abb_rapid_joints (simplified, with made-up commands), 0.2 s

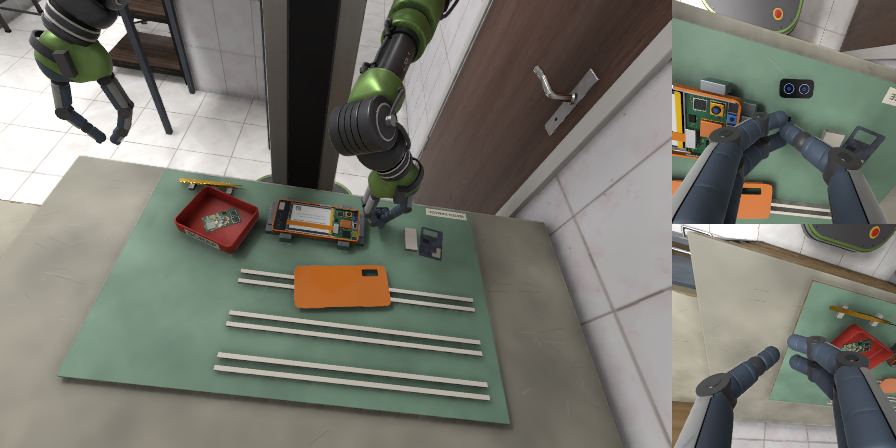R joints 8 -24 118 -32 -66 -105, 383 -301 980, 24 8 -97, -32 95 0, 8, tips 0 -13 145, 12 12 147, -12 12 147. L joints -17 -1 81 -39 -100 -65, 417 193 881, -1 5 -100, -14 99 5, 0, tips 0 4 144, 12 -5 147, -12 -3 146. Torso joints 827. Base. Camera 797 59 1388, -57 7 -82, -6 99 13
T_ROB_R: MoveAbsJ [8.0,-23.8,117.7,-32.2,-65.6,-104.9], v10, fine, tool0;
T_ROB_R: g_MoveTo 7.8;
T_ROB_R: Set_thumb [0.0,-12.9,145.4];
T_ROB_R: Set_index [11.5,12.0,146.7];
T_ROB_R: Set_middle [-11.5,12.1,146.6];
T_ROB_L: MoveAbsJ [-17.3,-0.7,81.3,-38.5,-99.8,-64.9], v10, fine, tool0;
T_ROB_L: g_MoveTo 0.0;
T_ROB_L: Set_thumb [0.0,4.3,144.5];
T_ROB_L: Set_index [11.5,-5.2,146.9];
T_ROB_L: Set_middle [-11.5,-2.9,145.7];
Set_torso [827.1];
Set_base [0.0,0.0,0.0];

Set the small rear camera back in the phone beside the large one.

T_ROB_R: Set_thumb [0.0,-13.2,145.3];
T_ROB_R: Set_index [11.5,12.4,147.0];
T_ROB_R: Set_middle [-11.5,12.4,146.5];
T_ROB_L: MoveAbsJ [-19.3,-1.2,86.2,-37.3,-103.9,-65.8], v150, fine, tool0;
T_ROB_L: Set_thumb [0.0,-3.7,140.8];
T_ROB_L: Set_index [11.5,1.8,142.9];
T_ROB_L: Set_middle [-11.5,2.4,143.6];
